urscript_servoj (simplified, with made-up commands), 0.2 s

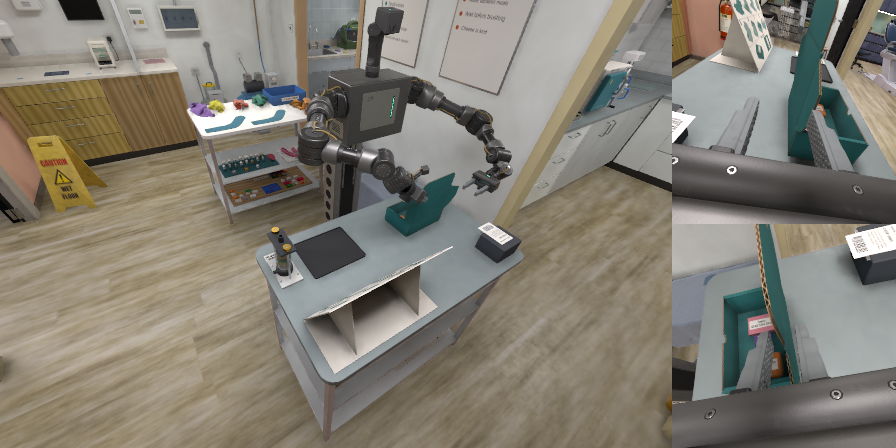R joints 90 42 -96 93 -40 30 63, 573 -121 1033, -1 79 -62, 100 2 0, 24. L joints 67 44 -87 73 -16 55 55, 605 170 987, 2 -99 -14, -100 -2 0, 51. Torso joints 761. Base. Camera 1120 -905 1659, -61 43 -66, 54 84 4
right: servoj([1.5696, 0.7269, -1.6779, 1.6244, -0.6904, 0.5201, 1.0909])
right: rq_move(199)
left: servoj([1.1679, 0.7643, -1.5149, 1.2781, -0.2850, 0.9684, 0.9639])
left: rq_move(138)
set_torso([0.761])
set_base([0.000, 0.000, 0.0000])

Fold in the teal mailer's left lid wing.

right: servoj([1.5378, 0.6897, -1.6754, 1.6151, -0.6716, 0.4836, 1.0941])
right: rq_move(255)
left: servoj([1.1739, 0.7411, -1.5142, 1.2548, -0.2884, 0.9675, 0.9664])
set_base([0.000, 0.000, -0.0003])
